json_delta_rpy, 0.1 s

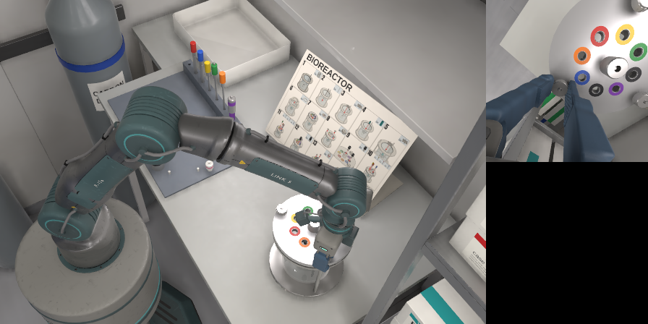R 279 -543 206, 0 1 -100, 100 7 0, 24. Base. Camera -247 -668 1223, 50 34 -80, 56 -83 0

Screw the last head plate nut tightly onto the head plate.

{"arm": {"position": {"x": -0.7, "y": -2.5, "z": 0.0}, "rotation": {"roll": -0.2, "pitch": -0.1, "yaw": -12.3}, "grip": 0.16}}
